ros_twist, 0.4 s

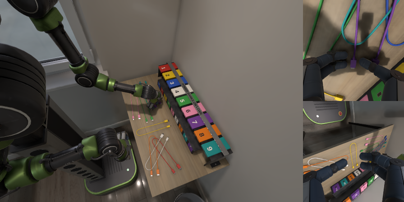R 230 -156 176, 24 53 -81, 0 84 54, 25, tips 0 -22 130, 12 21 130, -12 21 130. L 486 116 0, 1 0 -100, 91 42 1, 23, tips 0 20 128, 12 -20 131, -12 -20 131. Base. Camera 260 -436 910, 20 54 -82, 95 -33 1

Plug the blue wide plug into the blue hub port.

right_twist: {linear: {x: 0.000, y: 0.000, z: 0.000}, angular: {x: 0.00, y: 0.00, z: 0.00}}
right_gripper: {position: 0.025}
right_thumb: {thumb_x: 0.000, thumb_y: 0.000, thumb_z: 0.000}
right_index: {index_x: 0.000, index_y: 0.000, index_z: 0.000}
right_middle: {middle_x: 0.000, middle_y: 0.000, middle_z: 0.000}
left_twist: {linear: {x: 0.000, y: 0.000, z: 0.000}, angular: {x: 0.00, y: 0.00, z: 0.00}}
left_gripper: {position: 0.012}
left_thumb: {thumb_x: 0.000, thumb_y: -0.017, thumb_z: -0.001}
left_index: {index_x: 0.000, index_y: 0.017, index_z: 0.001}
left_middle: {middle_x: 0.000, middle_y: 0.017, middle_z: 0.001}
cmd_vel: {linear: {x: 0.000, y: 0.000}, angular: {z: 0.000}}
